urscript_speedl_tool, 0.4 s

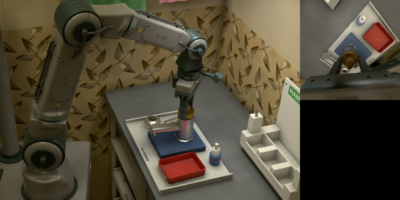R 136 878 1239, 0 100 0, -38 -1 -93, 48. Camera 1853, 2 56 83, 100 -3 0

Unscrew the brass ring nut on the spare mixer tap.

speedl(in_tool([0.000, 0.000, 0.000, 0.00, -0.01, -2.22]), a=5)
rq_move(167)
